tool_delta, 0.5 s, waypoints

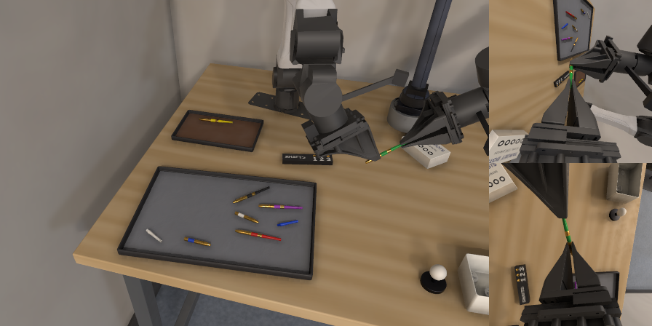R 234 476 590, 48 84 -24, 6 -30 -95, 6. L 290 456 598, -87 49 4, -46 -84 28, 3. Camera 1398, 0 64 77, 100 0 0

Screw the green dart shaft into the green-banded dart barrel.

R500500500500500500495 L499498500502500505523
